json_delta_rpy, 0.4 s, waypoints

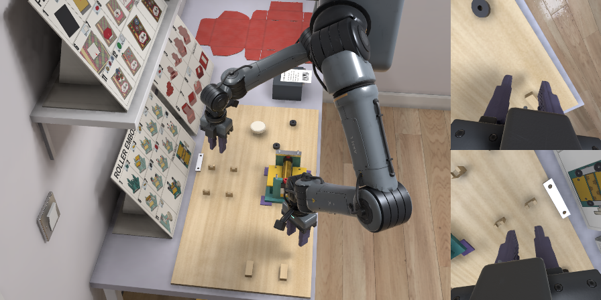R 374 -79 103, -1 1 -100, 93 -38 -1, 26. L 95 245 88, 0 1 -100, -71 71 1, 40. Base. Camera 108 1310 1498, 12 -70 -71, -99 -14 -3

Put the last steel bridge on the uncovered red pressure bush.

{"right": {"position": {"x": 68.8, "y": -5.2, "z": -48.6}, "rotation": {"roll": -0.1, "pitch": -0.3, "yaw": 23.0}}, "left": {"position": {"x": 0.2, "y": 0.1, "z": 0.0}}, "base": {"forward": -0.1, "left": 0.1, "turn_left": 0.0}}
